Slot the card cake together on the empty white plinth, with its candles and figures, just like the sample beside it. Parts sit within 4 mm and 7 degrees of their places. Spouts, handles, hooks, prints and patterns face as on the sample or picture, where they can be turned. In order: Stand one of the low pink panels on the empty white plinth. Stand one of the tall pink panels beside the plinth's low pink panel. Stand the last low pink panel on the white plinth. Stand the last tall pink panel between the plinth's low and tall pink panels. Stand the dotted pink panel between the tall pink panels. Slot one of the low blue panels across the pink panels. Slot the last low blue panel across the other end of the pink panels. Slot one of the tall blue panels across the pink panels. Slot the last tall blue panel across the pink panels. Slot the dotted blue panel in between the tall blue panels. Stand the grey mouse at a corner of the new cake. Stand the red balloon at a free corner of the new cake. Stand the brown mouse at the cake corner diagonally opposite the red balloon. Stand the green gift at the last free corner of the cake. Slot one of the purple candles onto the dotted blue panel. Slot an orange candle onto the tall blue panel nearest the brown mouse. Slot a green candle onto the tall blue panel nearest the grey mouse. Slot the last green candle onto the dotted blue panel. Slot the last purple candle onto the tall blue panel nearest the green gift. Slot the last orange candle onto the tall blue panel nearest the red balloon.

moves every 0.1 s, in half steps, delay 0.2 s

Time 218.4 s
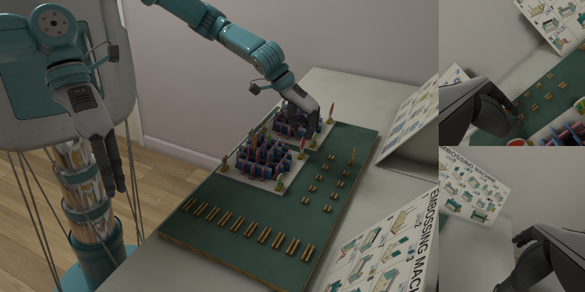C535 R452598374500600500548500412096t515488623i521606624m504606625e371546369 L555646469504600498411504546001t515465624i516442626m507457574e490590541

L603526513501504503500
L599526512501504503500
L591524512502504501500
L567520508502504501500
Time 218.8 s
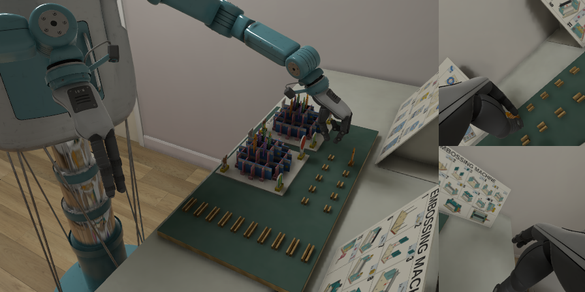C535 R452598374500600500548500412096t515488623i521606624m504606625e371546369 L576651471501600499413501549001t515465624i516442626m507456574e503586531

L539518504
L516512501
L504506501
hold
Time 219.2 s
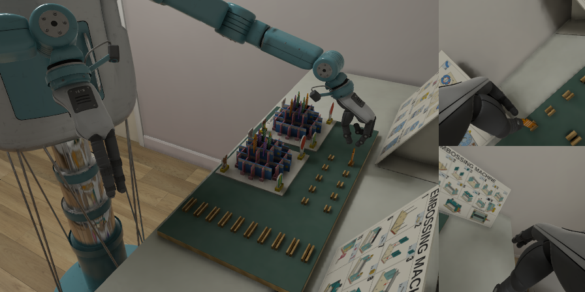C535 R452598374500600500548500412096t515488623i521606624m504606625e371546369 L590655472500600500414500552001t515465624i516442626m507456574e509586517

hold
hold
L500506500
L500512500
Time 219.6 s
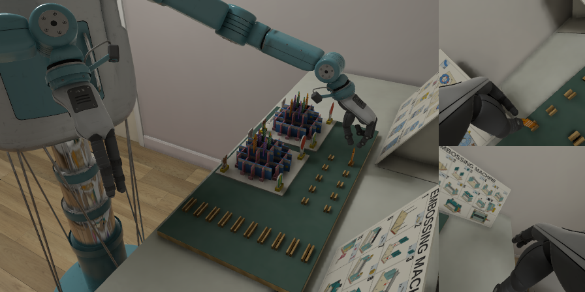C535 R452598374500600500548500412096t515488623i521606624m504606625e371546369 L591656472500600500414500552001t515465624i516442626m507456574e509586516

L500520500
L500526500
L500524500
L500516500
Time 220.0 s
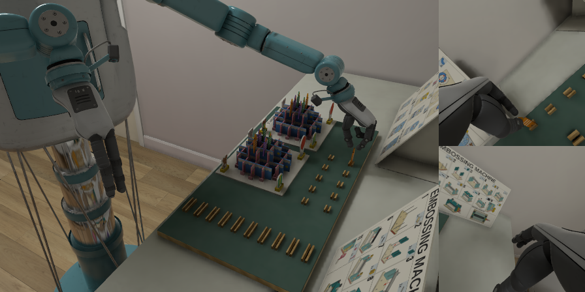C535 R452598374500600500548500412096t515488623i521606624m504606625e371546369 L591659472500600500414500552001t515465624i516442626m507456574e509587514

L500508500
L500504500
hold
hold
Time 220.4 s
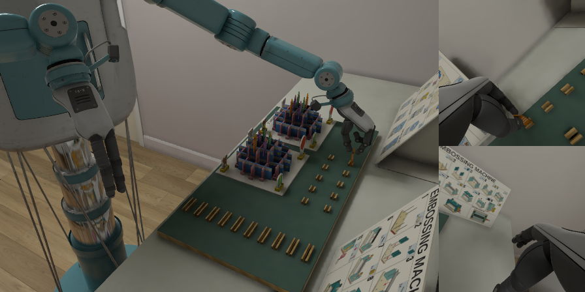C535 R452598374500600500548500412096t515488623i521606624m504606625e371546369 L591662472500600500414500552001t515465624i516442626m507456574e509589512

hold
Lt500496500i500505500
L500500500500498500500
Li501506500
L500500500500500500500t500497500i501505499
Lt501500500i500503499
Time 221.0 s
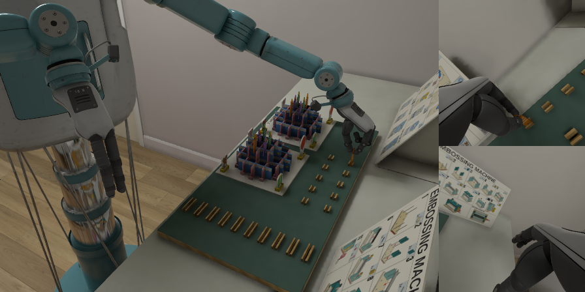C535 R452598374500600500548500412096t515488623i521606624m504606625e371546369 L591662472500600500414500551000t515462624i516445626m507456574e509589511

Lt501496499i501505498m500500499
L500498500t501492497i501507497m500500497
hold
L502494501i501507498m500500497
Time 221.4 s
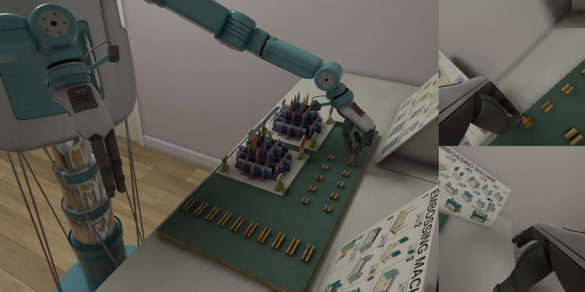C535 R452598374500600500548500412096t515488623i521606624m504606625e371546369 L591662472500600500414500551000t515462624i517447625m507456574e509589511

L500490500m500500497
L496478501m500500497
L484468503m500500497
L460456506500498500500
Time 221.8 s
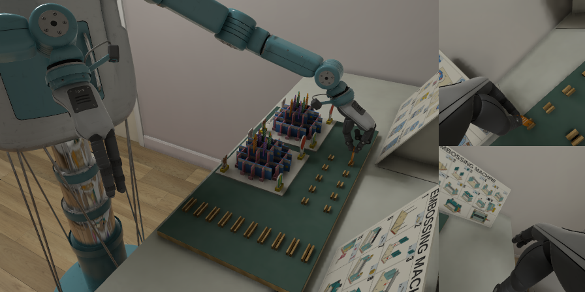C535 R452598374500600500548500412096t515488623i521606624m504606625e371546369 L591660472500600500414500551000t515461624i516447626m507456570e509588512

L434450504498496499500m500500497e471482594
L412446506498496499500e455490597
L401446509499494497500m500500497e445496590
L394448511499494497500e435502580
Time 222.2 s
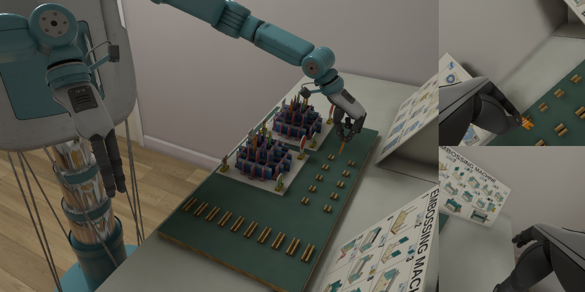C535 R452598374500600500548500412096t515488623i521606624m504606625e371546369 L583653473500600500413500550000t515461624i516447626m507456567e506585526

L394450511497494497500
L391456512497494497500m500499498
L389462514499494497500
L391476512498494499500
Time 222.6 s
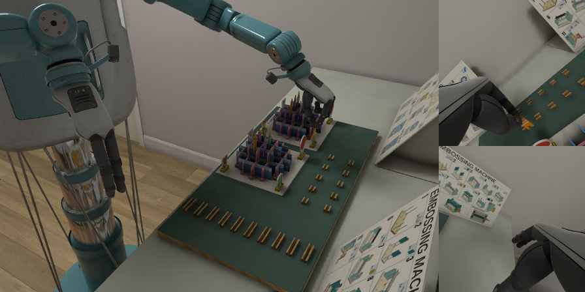C535 R452598374500600500548500412096t515488623i521606624m504606625e371546369 L560640476504600498411504546000t515461624i516447626m507456564e493585543

L398492512498494499500
L424512510498496499500
L456526505
L483526501500498500500
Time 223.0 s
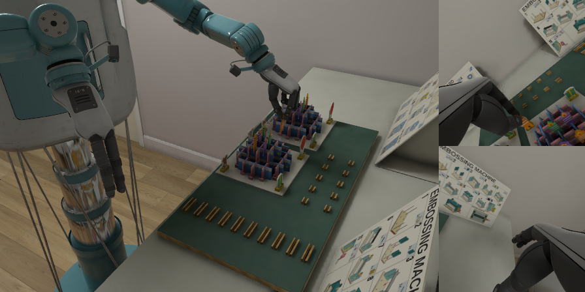C535 R452598374500600500548500412096t515488623i521606624m504606625e371546369 L538636478506600497410507542000t515461624i516447626m507455563e477589552

L496514499
hold
hold
hold
